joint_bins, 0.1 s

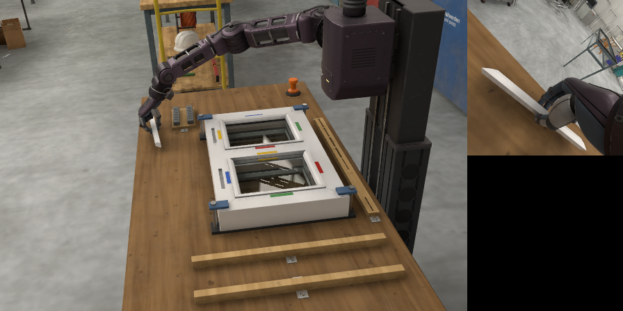R joints 80 31 -107 45 95 -41 10, 655 -247 872, -16 -2 -99, 98 12 -16, 14, tips 12 25 104, 20 51 106, 5 52 106, -8 33 49, -18 33 44. Torso joints 702. Base. Camera 510 1308 1675, -7 -85 -52, -99 11 -5

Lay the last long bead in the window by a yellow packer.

139 131 122 136 131 124 132 2 128 128 128 128 128 128 128 128 128 128 128 128 128 128 128 128 128 128 128
